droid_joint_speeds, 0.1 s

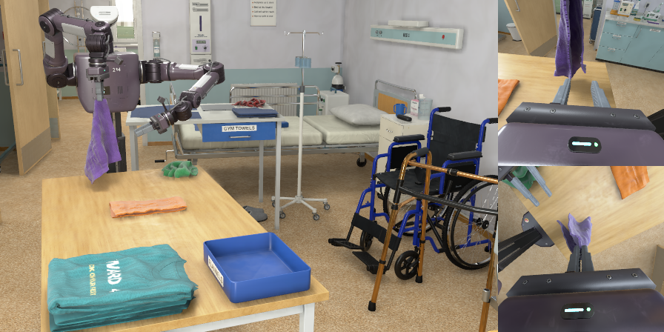R joints 144 3 -139 76 -64 62 -92, 546 -81 1212, 0 0 -100, 90 -43 0, 3. L joints 93 60 -110 104 -16 41 -115, 496 65 1053, 0 -93 -38, -100 0 0, 39. Torso joints 760. Base. Camera 2743 -273 1530, -90 33 -27, 35 94 0

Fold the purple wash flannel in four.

[0.00, 0.00, 0.00, 0.00, 0.00, 0.00, 0.00, 1.00, 0.00, 0.00, 0.00, 0.00, 0.00, 0.00, 0.00, 0.64, 0.000, 0.000, 0.000, 0.00]
